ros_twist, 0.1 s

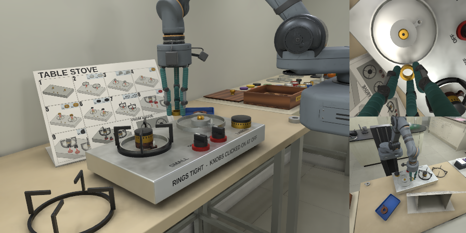R 521 178 128, 1 1 -100, -99 -12 -1, 31. Camera -94 811 356, 68 -69 -27, -72 -69 -5

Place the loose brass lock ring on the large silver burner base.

twist: {linear: {x: -0.102, y: -0.183, z: 0.014}, angular: {x: -0.01, y: -0.02, z: 1.47}}
gripper: {position: 0.000}
